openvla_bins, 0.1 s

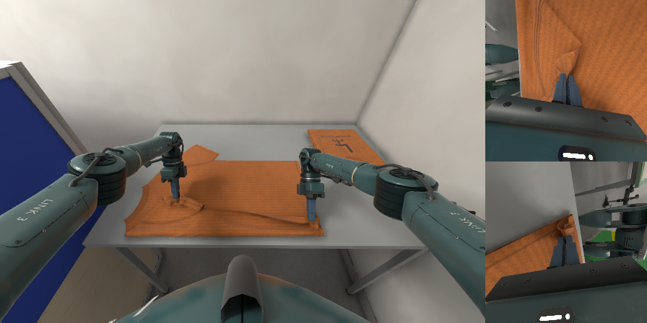R 237 192 617, 0 100 -4, 0 -4 -100, 4. L -253 128 679, 0 96 28, 0 -28 96, 3. Base. Head 0 42. Camera 590, 0 -74 -67

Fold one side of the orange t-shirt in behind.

128 128 128 128 128 128 2 128 128 128 128 128 128 0 128 128 128 128 128
